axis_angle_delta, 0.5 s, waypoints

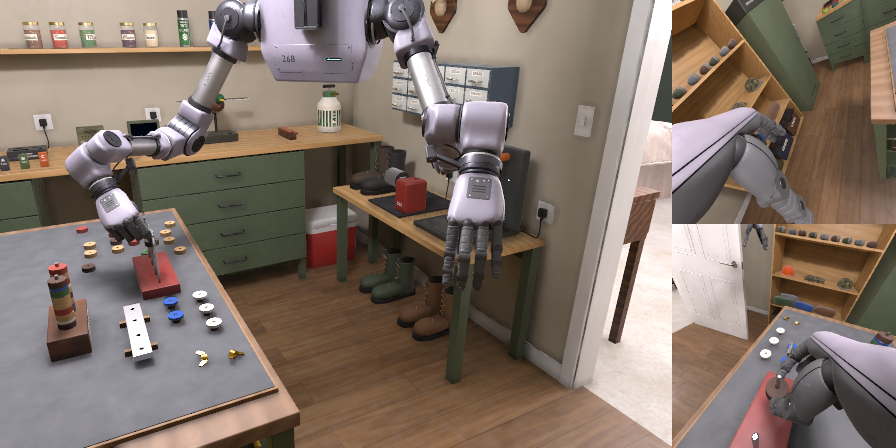R 422 -295 132, -33 27 -90, 70 72 -4, 14, tips 15 27 124, 22 66 126, 5 45 63, -12 43 55, -28 40 51. L 592 424 254, 0 0 -100, -100 0 0, 96, tips 15 12 123, 26 -105 124, 5 -106 125, -16 -106 122, -40 -102 103. Base. Camera 1306 455 584, -89 -29 -36, -31 95 0

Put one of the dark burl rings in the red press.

right position: 0.0 0.0 -7.4; rotation: -0.88 -0.46 -0.13 0.2; gripper: 0.0; thumb: 0.2 0.8 -0.2; index: -0.1 -0.9 -0.3; middle: 0.0 0.0 0.0; ring: 0.0 -0.1 0.1; little: 0.0 0.0 0.0
left position: 0.0 0.0 0.0
base: 0.0 0.0 0.0
